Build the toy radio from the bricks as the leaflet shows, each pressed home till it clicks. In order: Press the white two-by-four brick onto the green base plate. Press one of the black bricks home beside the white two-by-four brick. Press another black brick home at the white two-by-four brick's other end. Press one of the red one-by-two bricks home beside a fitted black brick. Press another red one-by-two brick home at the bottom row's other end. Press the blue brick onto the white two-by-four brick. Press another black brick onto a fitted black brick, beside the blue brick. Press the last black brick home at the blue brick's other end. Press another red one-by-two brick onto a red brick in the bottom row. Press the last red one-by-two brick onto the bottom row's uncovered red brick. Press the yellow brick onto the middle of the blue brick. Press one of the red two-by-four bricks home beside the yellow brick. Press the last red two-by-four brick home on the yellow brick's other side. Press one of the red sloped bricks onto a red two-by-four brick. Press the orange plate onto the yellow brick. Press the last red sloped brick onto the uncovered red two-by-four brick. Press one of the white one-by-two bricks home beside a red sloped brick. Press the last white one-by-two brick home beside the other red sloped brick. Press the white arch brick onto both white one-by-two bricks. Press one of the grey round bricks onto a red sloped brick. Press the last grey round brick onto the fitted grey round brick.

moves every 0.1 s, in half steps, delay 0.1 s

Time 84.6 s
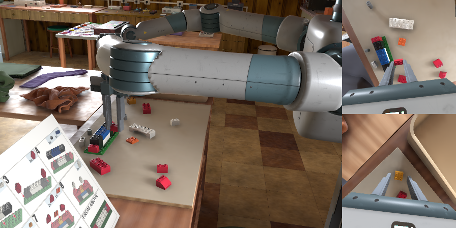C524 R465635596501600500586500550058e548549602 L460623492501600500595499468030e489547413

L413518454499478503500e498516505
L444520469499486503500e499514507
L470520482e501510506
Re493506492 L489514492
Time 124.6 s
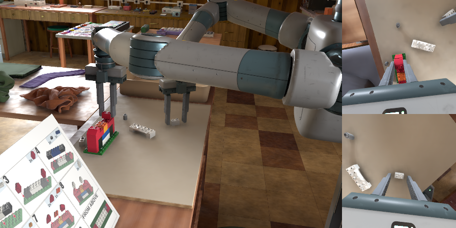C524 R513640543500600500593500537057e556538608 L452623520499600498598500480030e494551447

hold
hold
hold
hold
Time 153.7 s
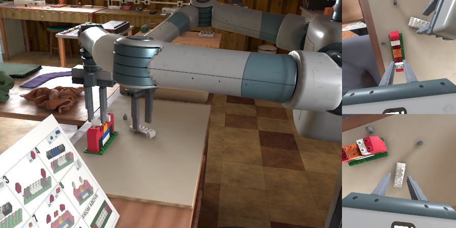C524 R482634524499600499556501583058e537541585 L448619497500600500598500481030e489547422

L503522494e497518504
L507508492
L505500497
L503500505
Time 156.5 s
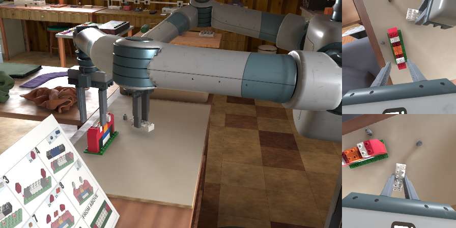C524 R480629523500600500563500578030e536538583 L443617492500600500592500460058e489546420

R417394447500586500500 L420508407502614499500
R403422439500600500500 L422528411500612500500
R397452436500608500500 L428540418500602500500
R401478440501604502500 L440540432501588502500e498528501
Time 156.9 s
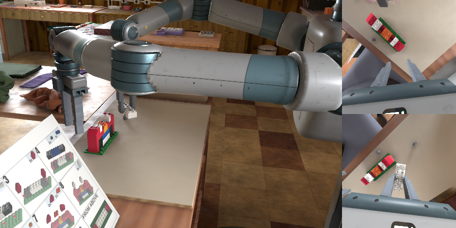C524 R468617516501600500589499545030e532533573 L432619480501600500560500420058e489548417

R410492444501596502500 L453538443501572502500
R425496454501582502500 L470526462501548502500
R438498461499566503500 L484514479
R459504475499544503500
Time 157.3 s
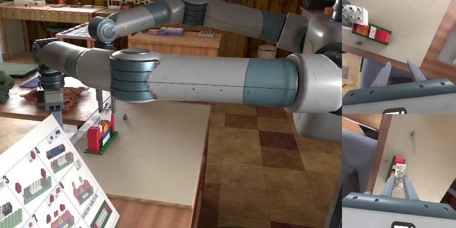C524 R454615507501600500600499496030e525535555 L425624472501600500527500404058e489552415

R479512486 L502500499498504501500
R494512497501510502500
hold
L503496501
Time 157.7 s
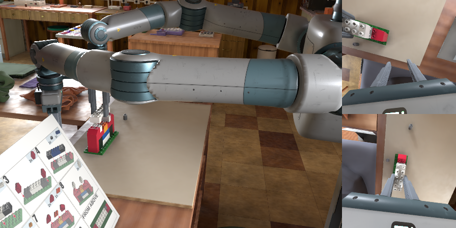C524 R449617504500600500598500482030e523537547 L424625471500600500524500403058e489553415

hold
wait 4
L504498503
R506498503 L505498504
hold
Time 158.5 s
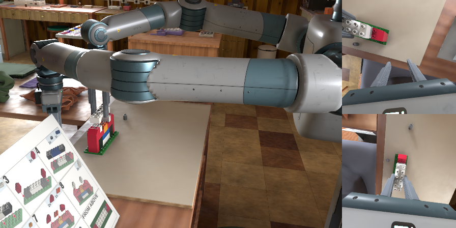C524 R449617504500600500598500482030e523538547 L424625471500600500524500403058e489552415

hold
hold
hold
R503512501
R504524503
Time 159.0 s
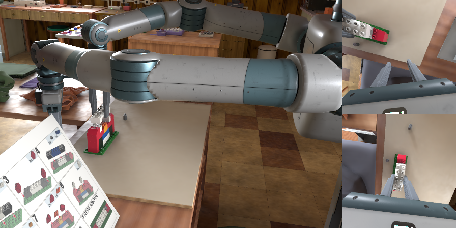C524 R450617505500600500598500482030e523537547 L424625471500600500524500403058e489553416

R502522504
R500508504
R500500500
R502502495
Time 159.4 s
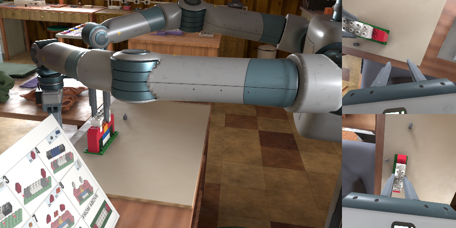C524 R450619505500600500598500482030e523539547 L424625471500600500524500403058e489553416

R506502499
R511502503
R505502504
R498506505
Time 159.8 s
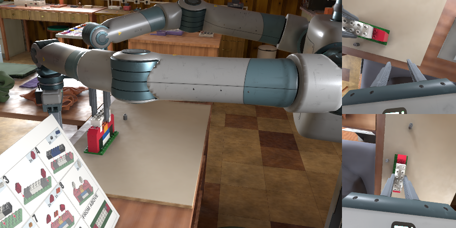C524 R450619505500600500598500482030e523539548 L424625472500600500524500403058e489553416

R499524503
R503542501
R504546500
R503538501
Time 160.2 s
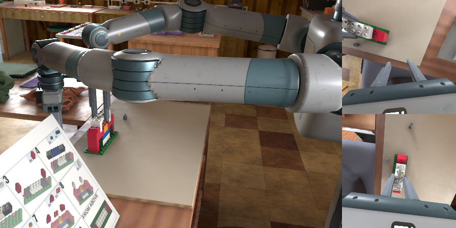C524 R450620505500600500598500482030e523540547 L425624471500600500524500403058e489553416

R503522501
R503506501
R503502501
hold
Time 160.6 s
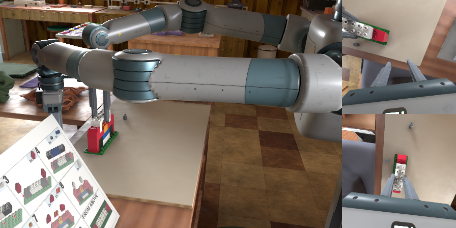C524 R450620505500600500598500482030e523540547 L424625471500600500524500403058e489553416

hold
hold
hold
hold
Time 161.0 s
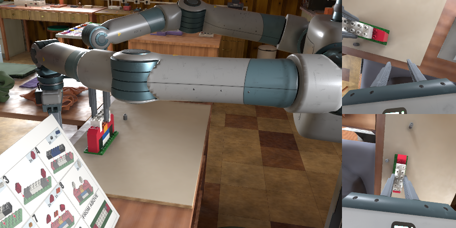C524 R450620505500600500598500482030e523539548 L424625471500600500524500403058e489553416

R504502500500500500528 L503496501500500500474
hold
hold
hold
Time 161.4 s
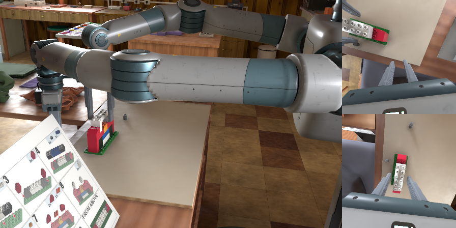C524 R450621505500600500598500482058e523540548 L424625471500600500524500403032e489553416

R504494503 L504498500
R504482503
R505470504
R509456520500502500500
R517448543 L506498506
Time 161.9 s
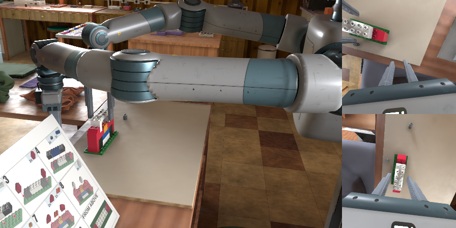C524 R450619505500600500598500482058e523539548 L424625471500600500524500403032e489553416

R527458583500506500500 L513498532
R538478616500506500500e533472603 L521500568
R543514638500508500500 L532504610
R544544644500508500500 L542510641
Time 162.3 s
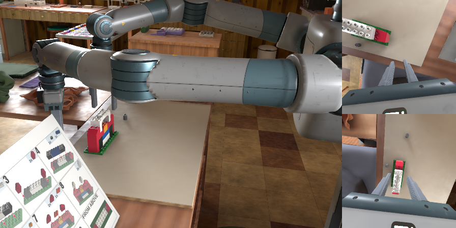C524 R453613514500600500598500480058e526533557 L425625475501600500524500403032e489553418

R543570638500508500500 L547518657
R540582628 L548526659e531522654
R537582614500506500500 L545532649e538522653
R534574600e531542570 L540532633e546524648
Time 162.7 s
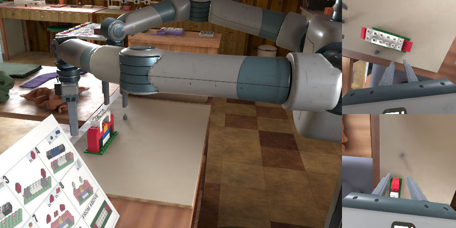C524 R459623538500600500597500475058e534537579 L432628500501600500524499403032e493556442

R527560583500504500500e521534552 L534528609e550526634
R522548565500504500500e517524539 L528524585501500502500
R516534542 L522520554
hold
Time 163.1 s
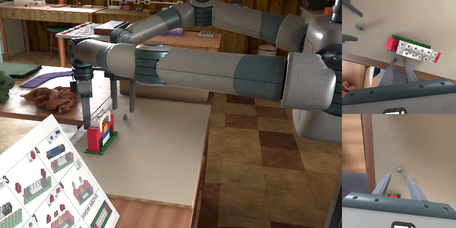C524 R463632550500600500596500474058e537540586 L436632516501600500524500403032e498558457

L507504508
hold
hold
hold
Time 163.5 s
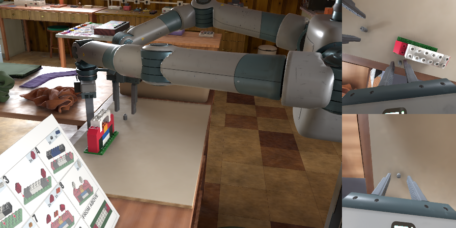C524 R464634553500600500596500473058e538541588 L437634520500600500524500403032e500559462

hold
hold
L506498494
R500496496 L509498491
hold
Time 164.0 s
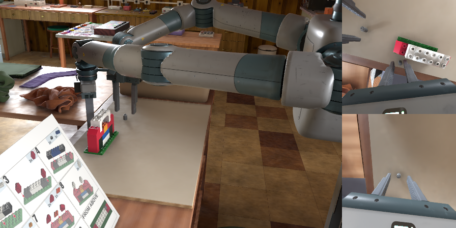C524 R464634553500600500596500473058e538541588 L437634520500600500524500403032e500559462

hold
L505496493
hold
hold
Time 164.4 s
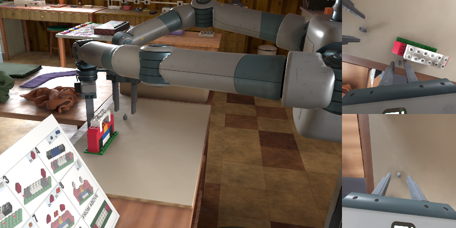C524 R464634553500600500596500473058e538541588 L437634519500600500524500403032e499559460

hold
L504512495
L506524494
L506534494
L506532494
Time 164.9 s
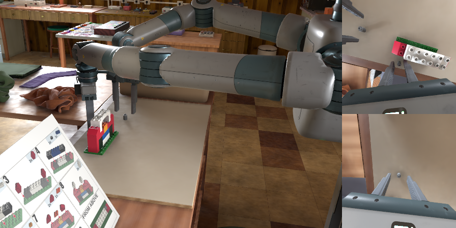C524 R464634553500600500596500473058e538541588 L437636519500600500524500403032e499560460

L504524495
L504514495
L504506495
hold
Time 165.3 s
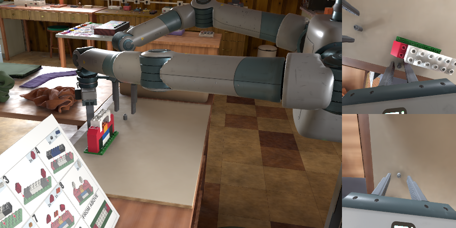C524 R464634553500600500596500473058e538541588 L437640519500600500524500403032e500563461

hold
hold
L504498495500500500468
hold
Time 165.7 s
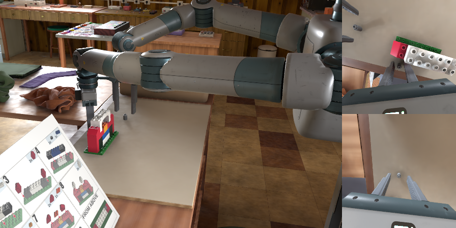C524 R464634553500600500596500473058e538541588 L437641519500600500524500403027e500563461

hold
hold
L505492497
L507466496
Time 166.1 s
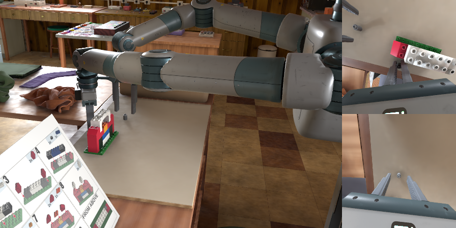C524 R464634553500600500596500473058e538541588 L437641519500600500524500403014e500563462

L507430496501496502500
L511388494501486502500
R503498496 L516360496500472500500
L527358499502446499500
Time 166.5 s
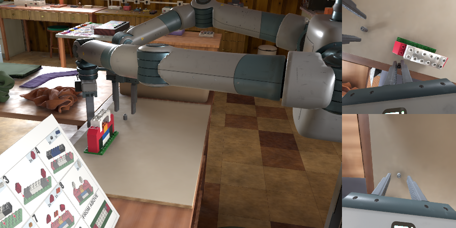C524 R464634553500600500596500473058e538541588 L438630519499600500528500404014e498559458

L538374502501422497500e495426482
L545412503499400498500
L549448503499388498500
L549480503499388498500
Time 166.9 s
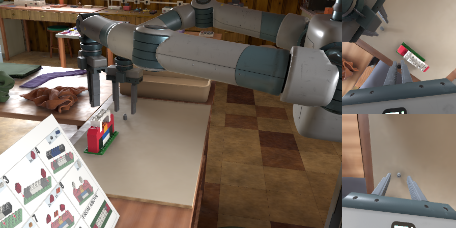C524 R464634553500600500596500473058e538541588 L443612520500600500563500423014e496547453

L545496503500396500500
L538500502500412500500
L532504501500428500500e497502490
L522508499502452499500e497500499
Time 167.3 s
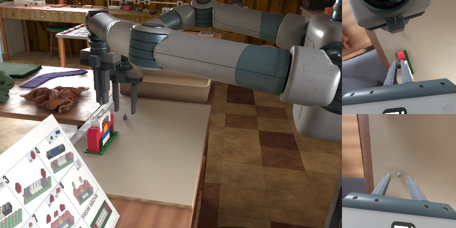C524 R464634553500600500596500473058e538541588 L449611521499600500594500466014e495545448

L513512500e499506503
L506512499
hold
hold
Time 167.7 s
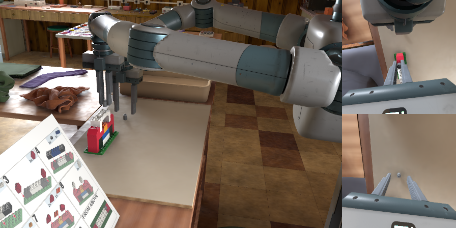C524 R464634553500600500596500473058e538541588 L451613521500600500598500481014e494545447

hold
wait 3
L500498500
hold
L500498500
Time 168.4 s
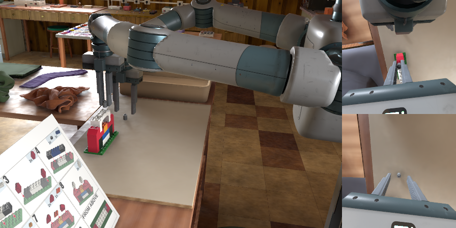C524 R464634553500600500596500473058e538541588 L451614521500600500598500482014e494545447

hold
hold
hold
R502498499500500500484 L501510497
L499524498
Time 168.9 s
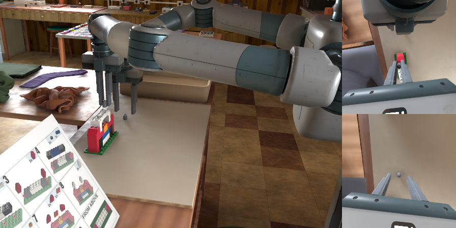C524 R464634553500600500596500473058e538541588 L451614521500600500598500482014e494545447

L499536498
L500538496
L502526492
L506508490
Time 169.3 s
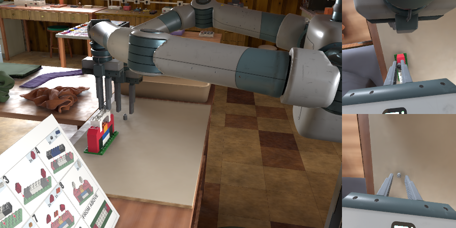C524 R464635553500600500596500473042e538542588 L450619521500600500598500481014e494549447

L505502497
L503502505
L496500502
L495500496
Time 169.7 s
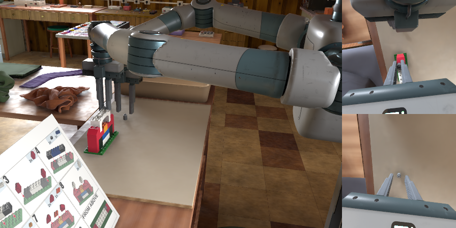C524 R464635553500600500596500473042e538542588 L450619521500600500598500482014e494549447

L501502493
L508504493
R501510497 L507514496
R501524497 L502522499
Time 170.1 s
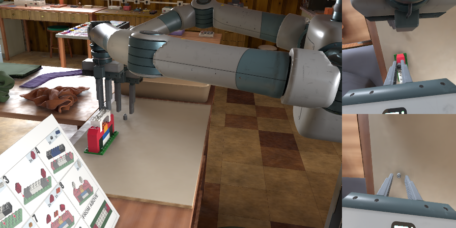C524 R464634553500600500596500473042e538542588 L450619521500600501598500482014e494549447

R501534497 L502522499
R500532500
R500526500 L501510497
R500518500 L501502497
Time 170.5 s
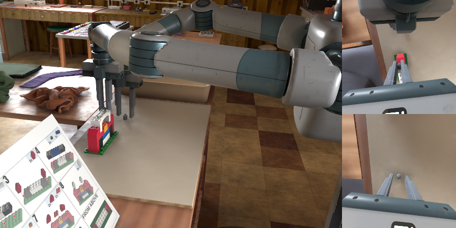C524 R464639553500600500596500473042e537544587 L450620521500600500598500482014e494550447

L501500497
hold
hold
hold
R502496499500500500460 L502500499500500500540
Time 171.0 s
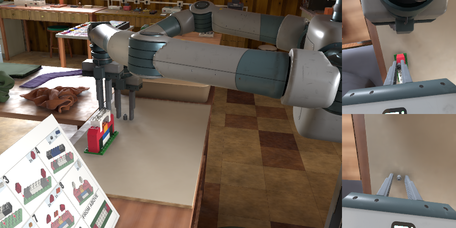C524 R464641553500600500596500473042e537546587 L450620521500600500598500482014e494550447

R502498499500500500460 L502500499500500500540
R502498499500500500467 L502500499500500500540
L501498497500500500513
L501494497
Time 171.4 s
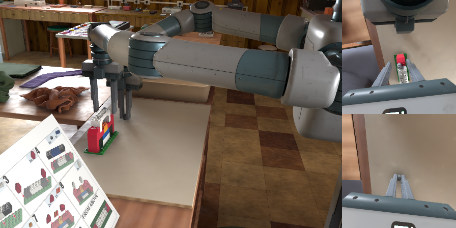C524 R463641553500600499596500473014e537545587 L450620521500600500598500482054e494550448

L501484497
L504470495e503480505
L515454485
R501492497 L531444469
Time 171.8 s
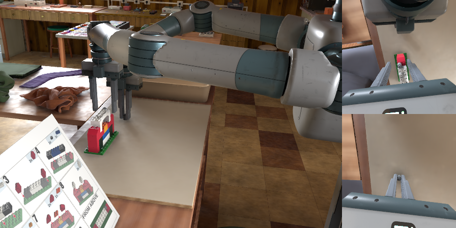C524 R463641553500600499596500473014e537545587 L450619521500600500598500481058e494549448

R499466494 L557448442
R496432484 L580462418
R483404452502496499500 L599482398500500500500
R471392418502494499500 L610502388e483492356
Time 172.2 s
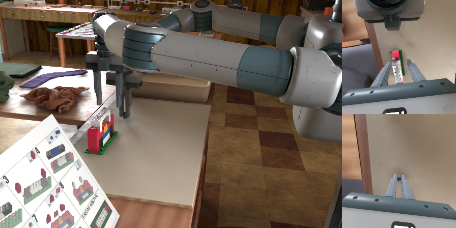C524 R463637552500600499596500473014e537544587 L456611515500600500598500481058e492543436

R459388390502490499500 L608526389
R455392379500490500500 L601548397
R456404381500490500500 L590560410
R460422390500492500500 L581560422
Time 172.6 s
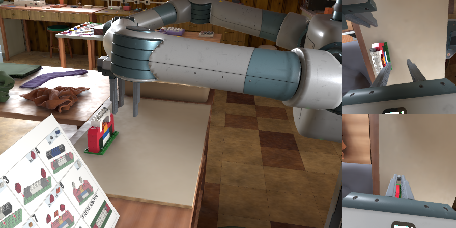C524 R457619536500600500597500477014e531534572 L474615496499600500598501481058e489543411

R465446403501492502500 L566554437
R470470416 L554544448
R481494444 L536530467
R490508469498498501500
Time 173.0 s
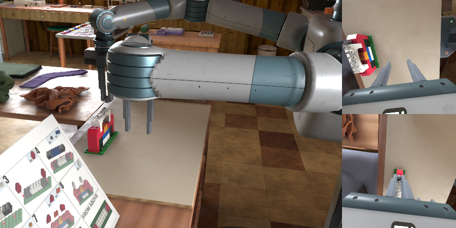C524 R451611521500600500598500481014e526533558 L484623487499600500598501482058e490548402

R497510490
hold
hold
hold
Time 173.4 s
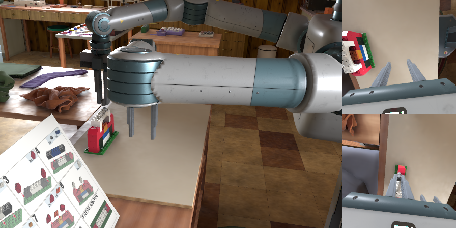C524 R450612519500600500598500482014e526534557 L485625485500600500598500482058e490548401

hold
hold
hold
R504500503 L502498504
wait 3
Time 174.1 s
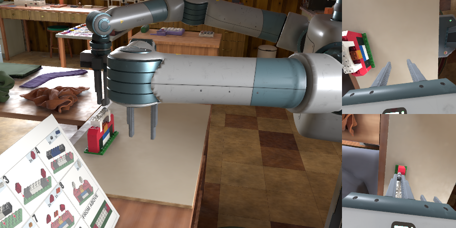C524 R450612519500600500598500482014e526534558 L485625485500600500598500482058e490548401

hold
R505512502
R505524502500498500500
R505520504
R501508506
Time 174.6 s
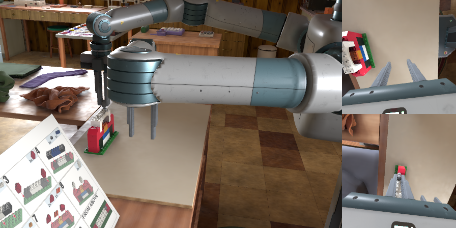C524 R450614519500600500598500482014e526535558 L485625485500600500598500482058e490548401

R502504499
R503506494
R510506497
R513506502
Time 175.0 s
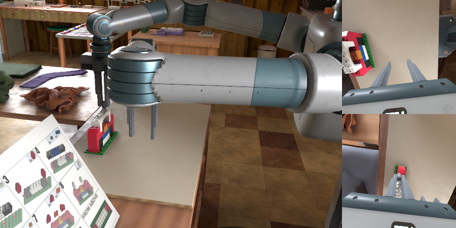C524 R450614519500600500598500483014e526536558 L485625485500600500598500482058e490549401

R507506505500500500500
R498504505
R497512504
R502522499
